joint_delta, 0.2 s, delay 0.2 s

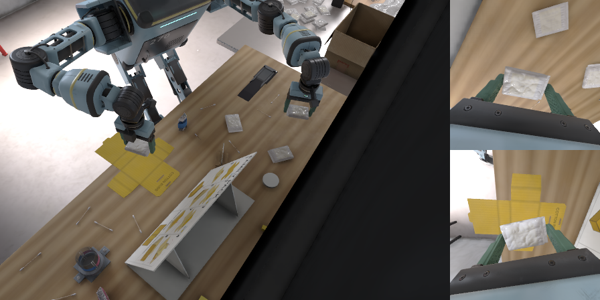R joints 149 67 -116 105 -79 86 95, 488 -389 121, 1 1 -100, 86 51 1, 83. L joints 128 6 -101 28 103 -91 -26, 701 166 113, -1 -1 -100, -75 -66 1, 83. Torso joints 345. Base. Camera 1115 -645 1048, -39 42 -82, 64 76 8

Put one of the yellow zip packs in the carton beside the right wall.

R495516501451490508593497 L500499500499500500500497
